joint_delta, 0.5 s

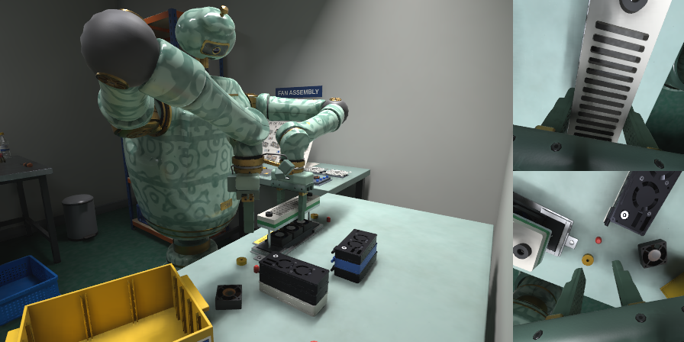R joints 122 40 -124 137 -113 77 -140, 341 -163 920, 0 0 -100, 51 -86 0, 37. L joints 98 19 -104 119 110 -94 30, 355 33 881, 0 0 -100, -99 16 0, 56. Torso joints 288. Base. Camera 671 -682 1179, -50 84 -22, 86 51 -1

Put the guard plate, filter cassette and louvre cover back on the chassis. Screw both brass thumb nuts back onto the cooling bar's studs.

L490502496501482506499486 B500500500
